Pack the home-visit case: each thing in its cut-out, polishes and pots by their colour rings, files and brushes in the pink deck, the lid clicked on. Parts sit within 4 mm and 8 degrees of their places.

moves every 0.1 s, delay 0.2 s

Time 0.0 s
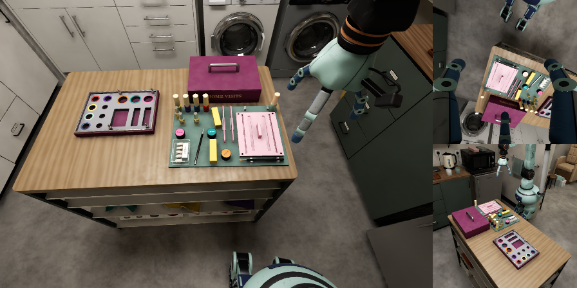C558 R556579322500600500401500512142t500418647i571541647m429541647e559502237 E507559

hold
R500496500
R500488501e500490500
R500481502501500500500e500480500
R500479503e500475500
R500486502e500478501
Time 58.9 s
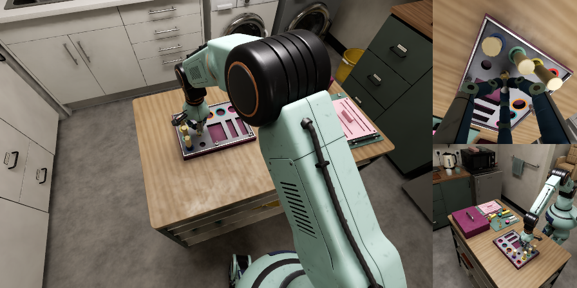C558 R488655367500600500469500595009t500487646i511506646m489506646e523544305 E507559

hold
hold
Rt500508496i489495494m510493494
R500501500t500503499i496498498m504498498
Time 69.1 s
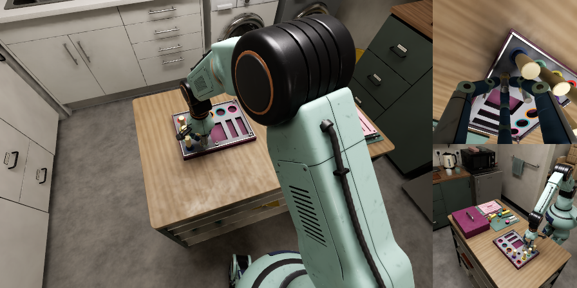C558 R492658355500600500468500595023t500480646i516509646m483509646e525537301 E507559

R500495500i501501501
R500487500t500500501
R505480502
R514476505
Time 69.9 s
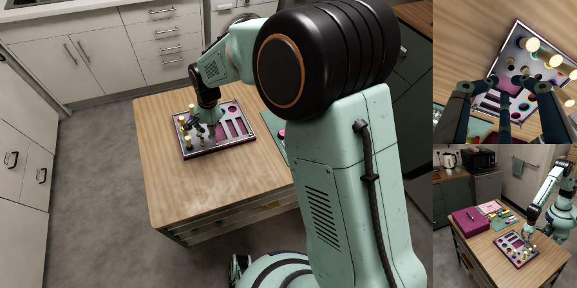C558 R500647359500600500469500595026t500479647i519511647m482510647e530531298 E507559

R551499517500503499500
R550499517500503499500
R549500517500503499500
R549500517500504499500
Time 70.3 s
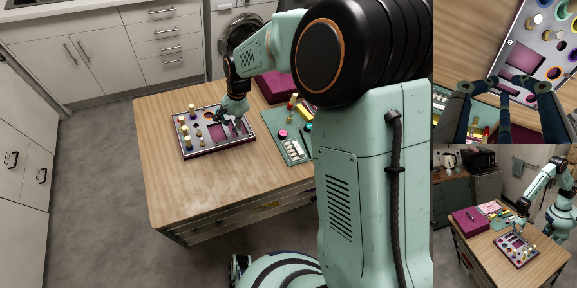C558 R522647366499600500472500596026t500479647i519511647m482510647e541530301 E507559

R550500517500504500500
R550501516500504500500
R551501516500503499500
R550501517501503499500
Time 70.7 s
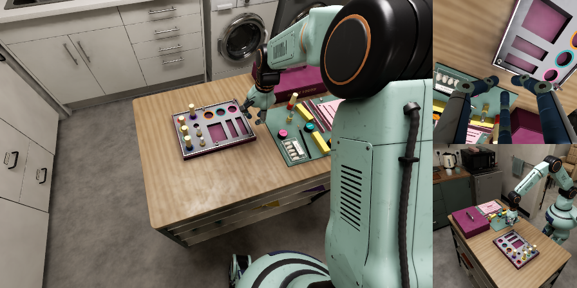C558 R547647374499600500479500598026t500479647i519511647m482510647e553533305 E507559

R549501516501503499500
R548501516500503499500
R544501515
R536501513500501500500
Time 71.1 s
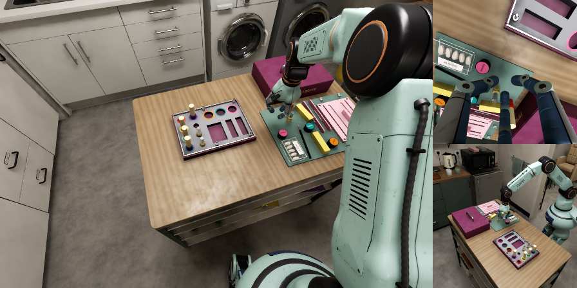C558 R569647382500600500483500599026t500479647i519511647m482510647e563538309 E507559

R525501508
R514500504
R506500502
hold
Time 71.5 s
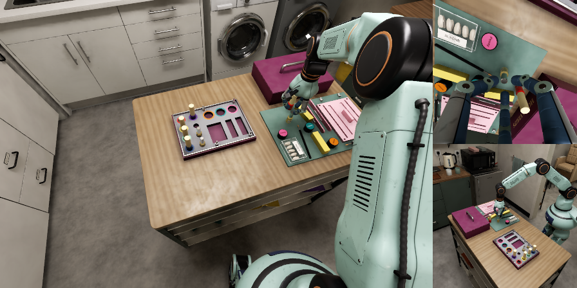C558 R581647386499600500484500599026t500479647i519511647m482510647e569542312 E507559

hold
hold
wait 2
R500505500
R499511501500501500500
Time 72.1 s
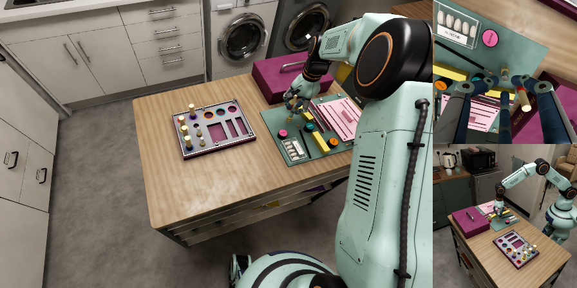C558 R581647386500600500484500599026t500479647i519511647m482510647e569542312 E507559

R499516501
R500519500
R500516500
R500511500
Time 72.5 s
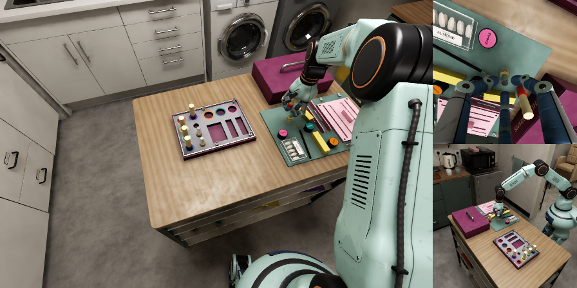C558 R581654386500600500485500599026t500479647i519511647m482510647e570546314 E507559

R500505500
hold
hold
Rt500506500i495497500m504498500
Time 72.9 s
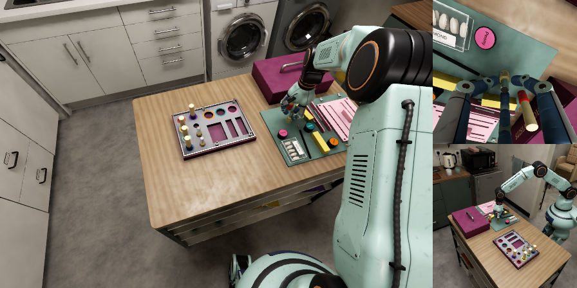C558 R581656386500600500485500599026t500479647i519511647m482510647e570547315 E507559

hold
Rt500506500i495497500m504498500
Rt500506500i495497500m504497500
Rt500506500i495497500m504497500
Rt500506500i494497500m505497500
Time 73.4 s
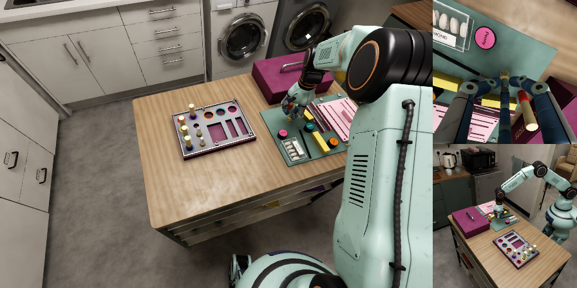C558 R581656386500600500485500599016t500486647i514508647m485508647e570547315 E507559

Rt500504498i495497497m504498498
Rt500508495i490494493m509495494
R500501500t500512492i485491489m515491490
Rt500512493i484490490
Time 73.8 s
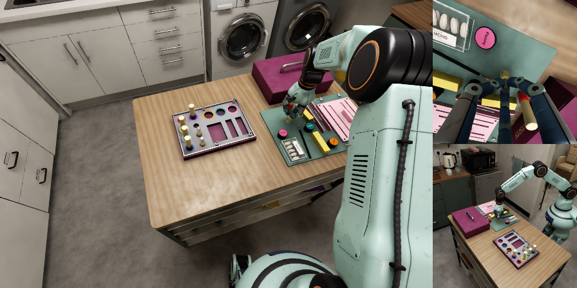C558 R581656386500600500485500599011t500488648i512507648m487507647e570547315 E507559

R499496500i485491491
R496489500m515492491
R486485499
R470485497
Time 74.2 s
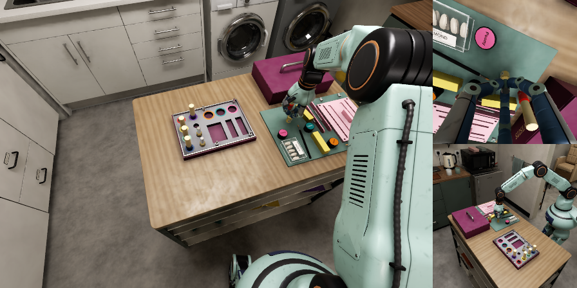C558 R581656386500600500485500599009t500489646i511506647m488507646e570547314 E507559

R458487497500502500500
R451491496
R448493496500503500500
R448495496500503500500
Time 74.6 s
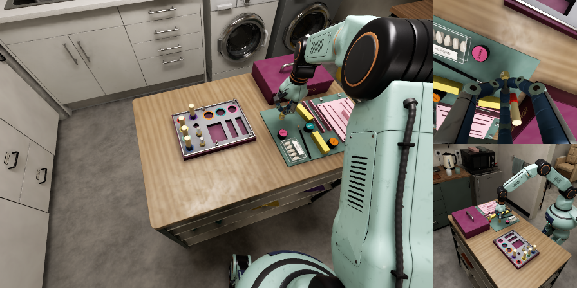C558 R566649385500600500486500599009t500489646i511506647m488507646e561541311 E507559

R449496497500503500500
R447497496500504501500
R448498496500504501500
R449499496500503501500
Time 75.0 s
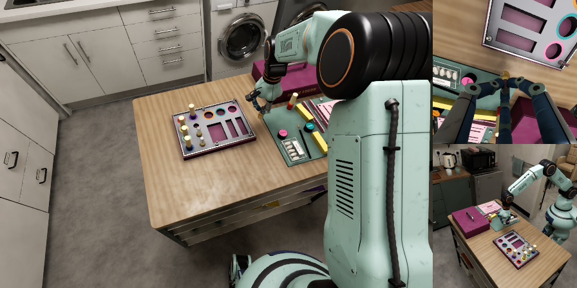C558 R546647383501600500490500600009t500489646i511506647m488507646e552539310 E507559

R448500496500503501500
R448500496500504500500
R448500497500504500500
R448501496499503501500
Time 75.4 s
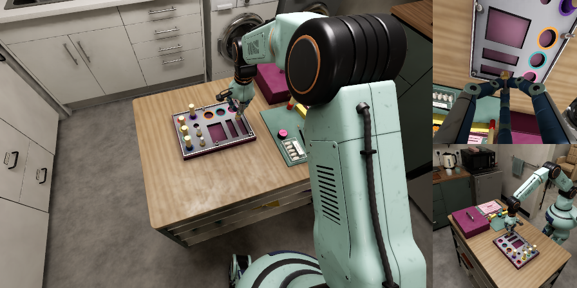C558 R520647381500600500497500600009t500489646i511506647m488507646e538541309 E507559

R448502496500503501500
R449504496
R455505497500502500500
R464507497
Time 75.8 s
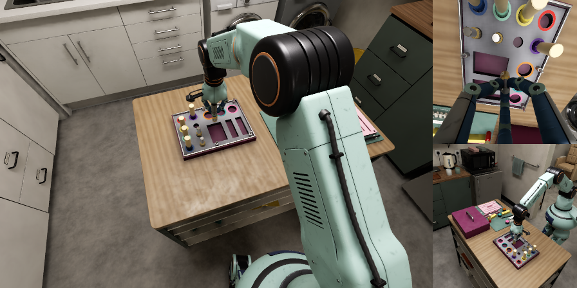C558 R497647380500600500502500600009t500489646i511506647m488507646e527546309 E507559

R477508498
R491508500
R498505500
R500502500500500501500
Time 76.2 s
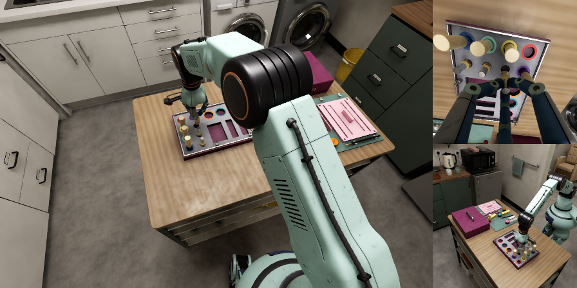C558 R484650378501600500503500600009t500489646i511506647m488507646e521552310 E507559

hold
R501500500
hold
hold
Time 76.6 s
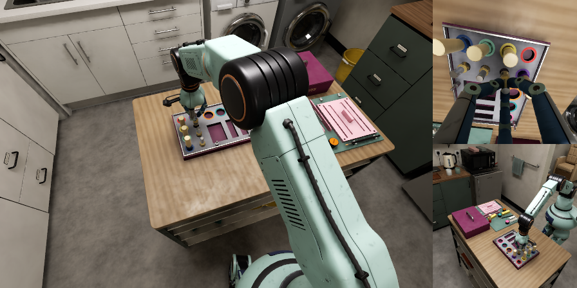C558 R484651378500600500503500600009t500489646i511506647m488507646e521552310 E507559

hold
R500502500
R500503499
R500504499
R500504500i484492491m515491491
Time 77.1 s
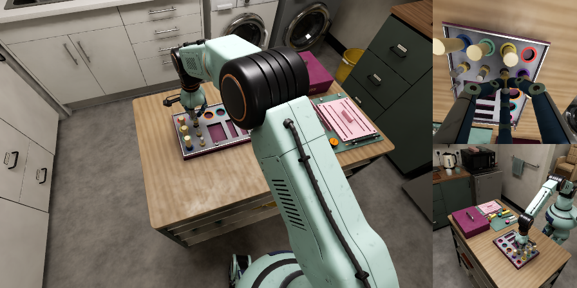C558 R484652378500600500503500600009t500489646i511506647m488507646e521552310 E507559

R500505500
R500504500
R500504500
R500507500
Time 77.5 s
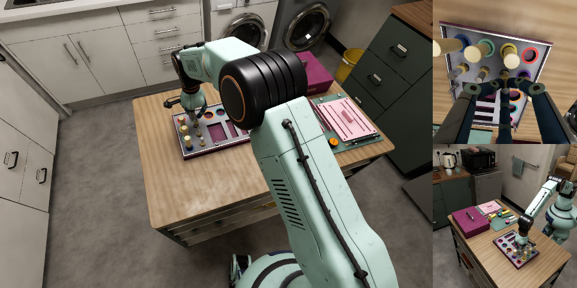C558 R484654378500600500503500600009t500489646i511507647m488507646e521553310 E507559

R501511500
R501514500
R501515500
hold
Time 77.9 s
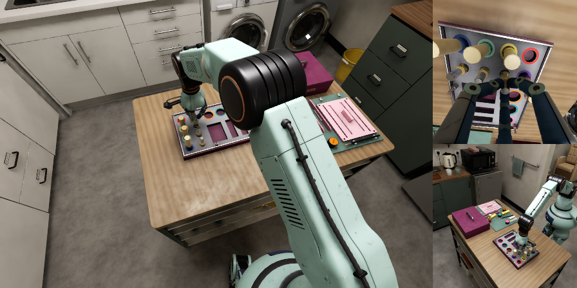C558 R483654379499600501503500600009t500489646i511506646m488506645e520553311 E507559

R501509501
hold
hold
R501503501498500501500
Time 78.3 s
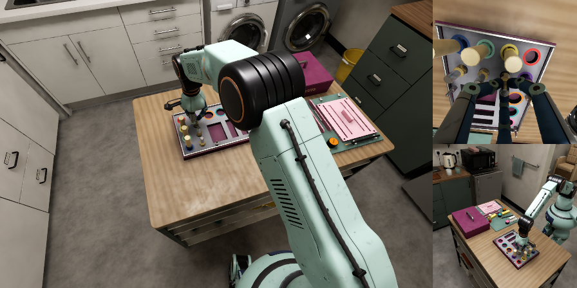C558 R483656379499600500503500600009t500488646i511507646m488505645e520554311 E507559

R501497501497500502500
R501495501497500502500
R501494500498500501500t500511495i487491492m512494494
R500496500t500509496i489493494m510495495
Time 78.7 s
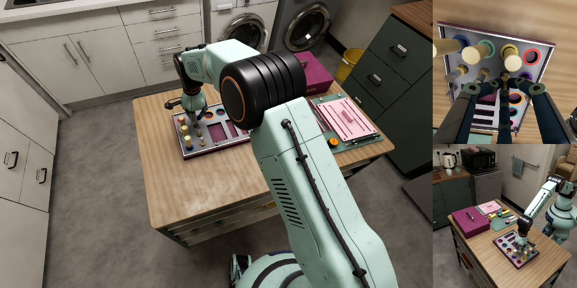C558 R484655378498600498503503600009t500488646i511507647m488506645e522554311 E507559

hold
hold
hold
hold
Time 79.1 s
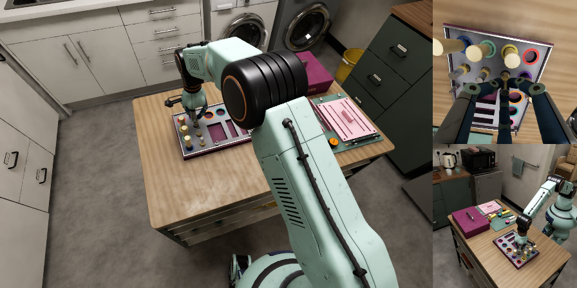C558 R484654378497600496503504600010t500488647i511507647m488506646e522554311 E507559

R500501500
R500503500
R500504500
R500504500
R500503500
R500503500
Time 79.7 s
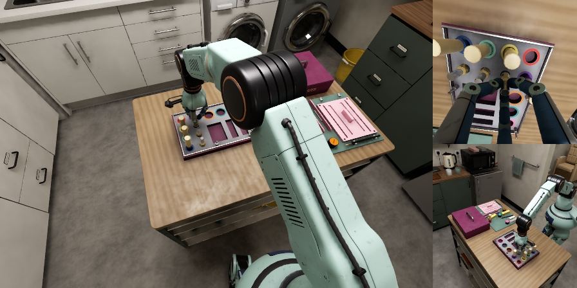C558 R484655378497600496503504600010t500488647i511507647m488506646e522555312 E507559

R500504500
R500506500
R500509500
R500510500
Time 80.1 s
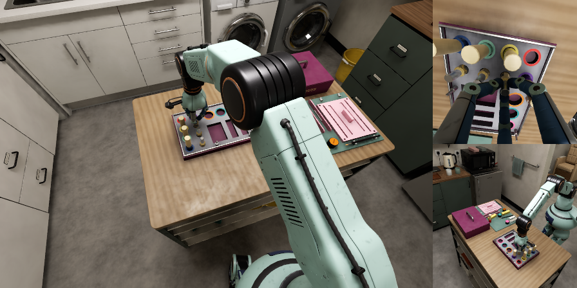C558 R484656378497600496503504600010t500488647i511507647m488506646e521556312 E507559

R500506500
R500502500
Rt500510495i488492493m512494494
Rt500511495i486491492m513493493
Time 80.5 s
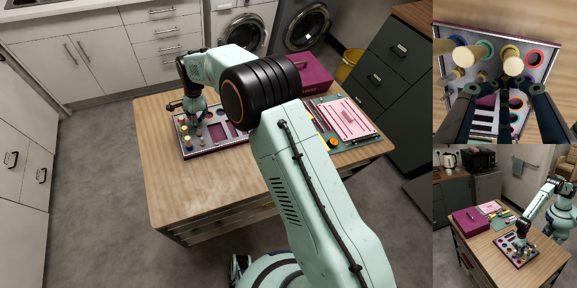C558 R484659378497600496503504600010t500488647i511507647m488506645e521557313 E507559

Rt500509496i489493494m511494495
Rt500503498i496498498m504498498
Rt500499500i501501500m499501500
Rt500497500i503502500m497502500
Rt500495500i504503500m496503500
Rt500491500i507504500m492505501
Rt500493500i505502500m495503501
Rt500497500m498502501
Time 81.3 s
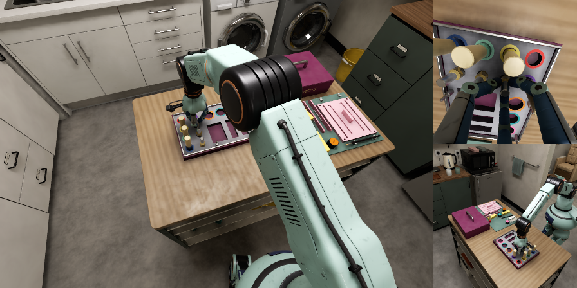C558 R484660378497600496503504600016t500485647i514509647m485507646e521557313 E507559

R500499500
R500493500
R500486500
R500478500
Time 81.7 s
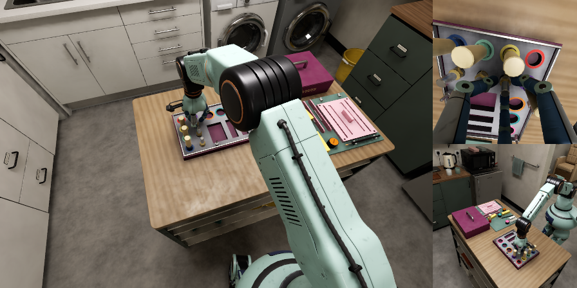C558 R484659378497600496503504600027t500479647i518511647m481511647e521556312 E507559

R500475500
R500483500
R500495500
hold
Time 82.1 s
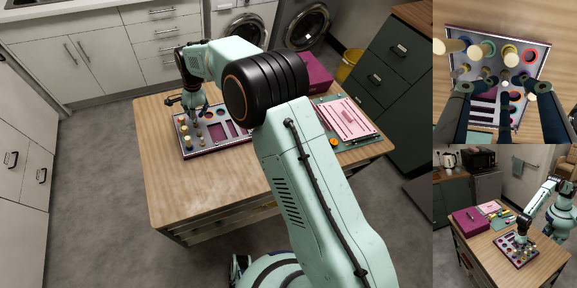C558 R484650378497600497503503600027t500479647i518511647m481511647e522552310 E507559

hold
R507497499t500494500i505502500m496503500
R516494498500499500500t500491500i508504500m492504500
R529493497500494500500t500492500i507504500m493504500
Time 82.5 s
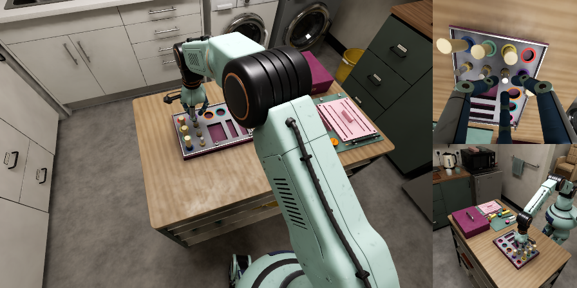C558 R484649378497600496503504600027t500479647i519511647m481511647e523551310 E507559

R539494495500488500500
R546495494500482500500
R550497493500478499500
R552499493501474499500
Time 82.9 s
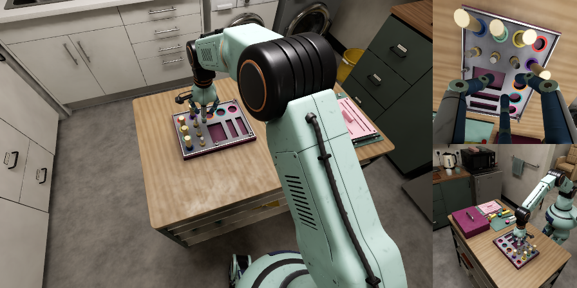C558 R498647377497600496490503599044t500470647i526515647m474515647e531543308 E507559

R551499493501471499500
R551499493501470499500
R550500494501470499500
R550502494501470499500
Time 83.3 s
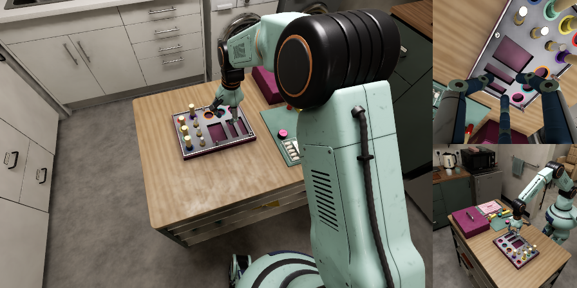C558 R521646374499600497451502587045t500470647i526515647m474515647e542535306 E507559

R550502494501469499500
R550503493500470500500
R551504493500472500500
R550506494501476500500
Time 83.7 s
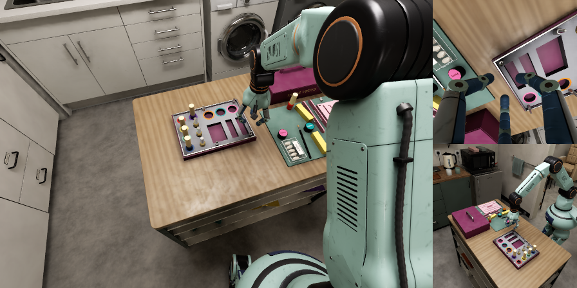C558 R540647371500600499421501561045t500470647i526515647m474515647e550532304 E507559

R548507494501479499500
R540509495500485499500
R529510496500491500500
R517509498
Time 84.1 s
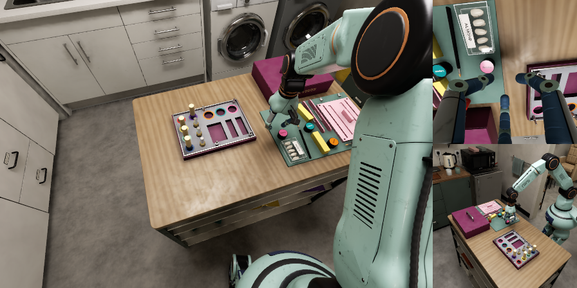C558 R564650368500600500403500525045t500470647i526515647m474515647e562531303 E507559

R507506499500499499500
hold
hold
hold
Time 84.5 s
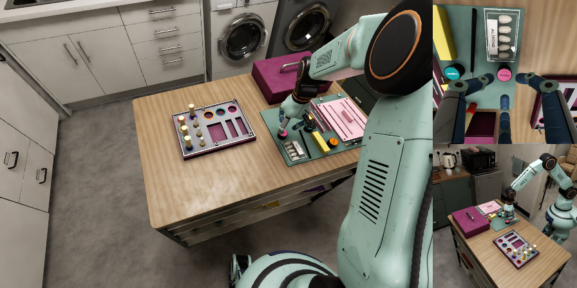C558 R571653367500600500402500519045t500470647i526515647m474515647e565532304 E507559

hold
hold
R500507500
R500514500
R500519500
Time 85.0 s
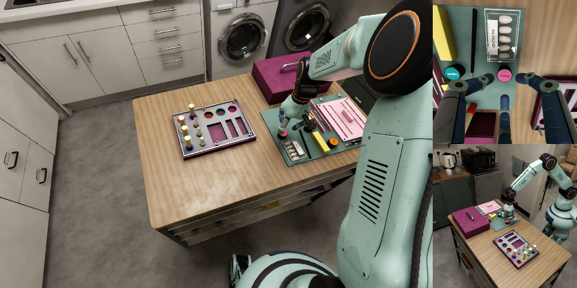C558 R571653368500600500402500519045t500470647i526515647m474515647e565533305 E507559

R500520500
R500517500
R500512500
R500506500
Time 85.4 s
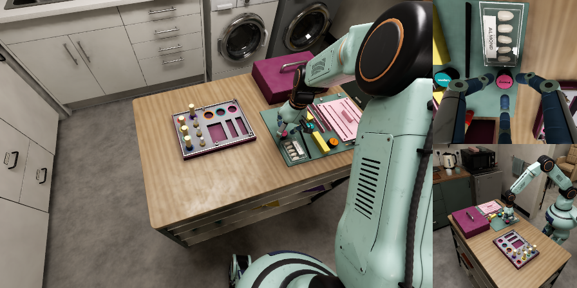C558 R571661367500600499402500519045t500470647i526515647m474515647e565536308 E507559

hold
R500500500
hold
Rt500506500i495497500m505497500
hold
Rt500506500i495497500m505497500
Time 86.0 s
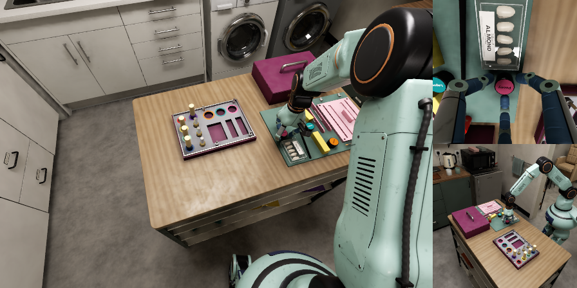C558 R571664367500600500402500519045t500470647i526515647m474515647e565538309 E507559

Rt500506500i495497500m505497500
Rt500501499i499499499m501499499
Rt500506498i493496497m507496497
Rt500510495i487492493m513492493
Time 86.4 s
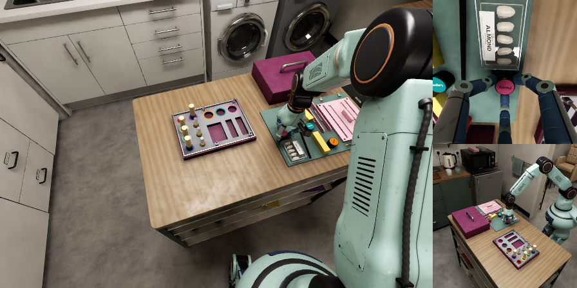C558 R571664367500600500402500519033t500476647i522512647m478512647e565538309 E507559

Rt500514494i483490491m517490491
R499499500
R498494502i484491492m516491492
R494488505m516491493
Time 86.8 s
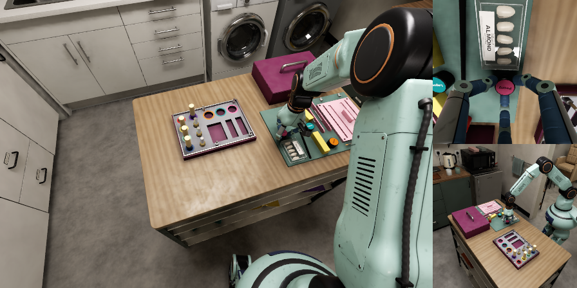C558 R571664367500600500402500519031t500477646i520512646m480511646e565538309 E507559

R483487512
R471489519
R464492524
R461493527
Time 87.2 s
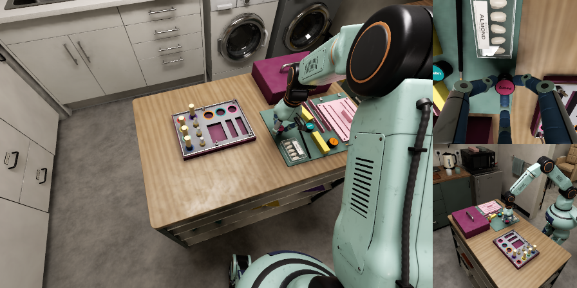C558 R563659373500600500402500519031t500477646i520512646m480512646e561538309 E507559

R459495528
R458496529
R459497529501501501500
R459498528
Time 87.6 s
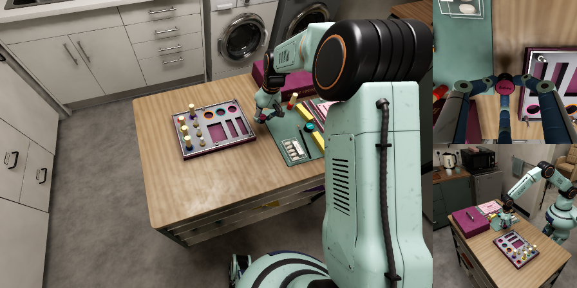C558 R548656383501600499402501519031t500477646i520512646m480511646e554542313 E507559

R460499527
R462501526
R469504521
R478506515
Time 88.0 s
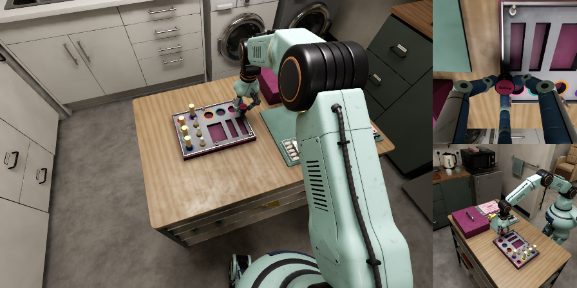C558 R528655397500600500402500520031t500477646i520512646m480511646e543557320 E507559

R488506508
R497506503
R500504500
hold
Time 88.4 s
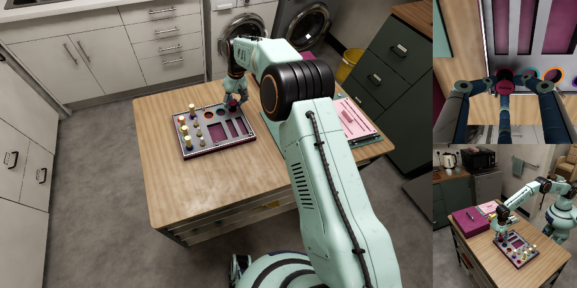C558 R522658401500600500402500520031t500477646i520512646m480511646e540565322 E507559

hold
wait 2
R501501500
R501503499
R501504499
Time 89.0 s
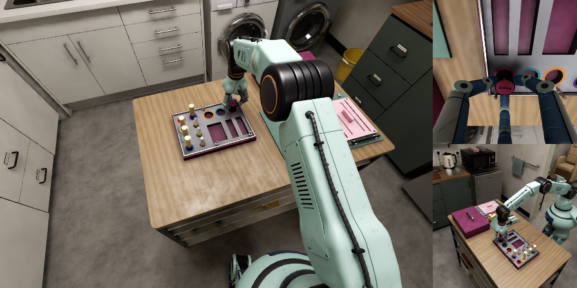C558 R522659401500600500402500520031t500477646i520512646m480511646e540565322 E507559

R500504500
R500504500
R500503500i485490492m517492492
R500504500
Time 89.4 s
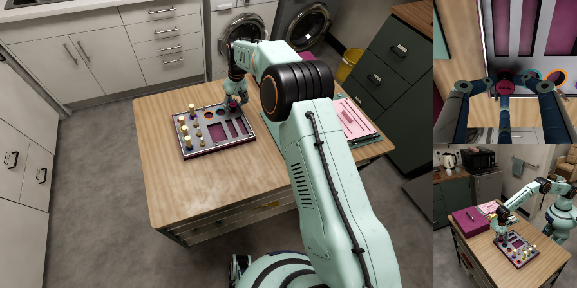C558 R522660401500600500402500520031t500477646i520512646m480511646e540566322 E507559

R500505500
R500506500
R500506500
R500504500
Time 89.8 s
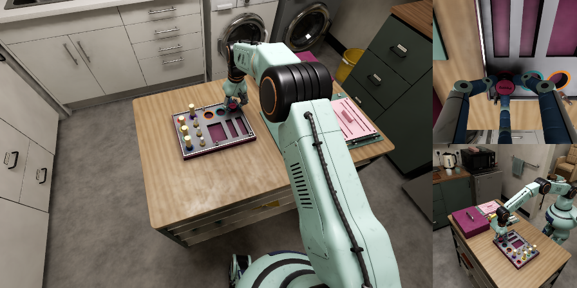C558 R522662401500600500402500520031t500477646i521512646m480512646e540567323 E507559

hold
hold
Rt500510496i488493495m512493495
Rt500503499i496497499m504498499
Rt500499500i501500500m499501500
